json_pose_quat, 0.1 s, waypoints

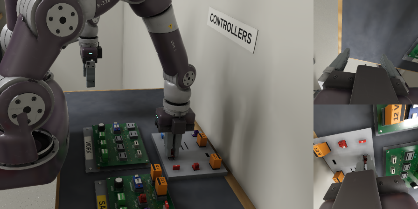R 419 -61 39, 0 0 -100, -100 6 0, 11. L 245 357 97, -1 0 -100, 0 -100 0, 94. Base. Camera 126 -764 540, 29 85 -43, 95 -29 7
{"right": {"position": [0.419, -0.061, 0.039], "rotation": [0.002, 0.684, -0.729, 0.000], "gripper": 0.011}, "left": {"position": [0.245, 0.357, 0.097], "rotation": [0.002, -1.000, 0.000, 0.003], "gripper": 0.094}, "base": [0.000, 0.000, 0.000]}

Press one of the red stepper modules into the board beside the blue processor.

{"right": {"position": [0.412, -0.055, 0.055], "rotation": [0.002, 0.762, -0.647, 0.000], "gripper": 0.000}, "left": {"position": [0.245, 0.357, 0.096], "rotation": [0.000, -1.000, 0.000, 0.001]}}
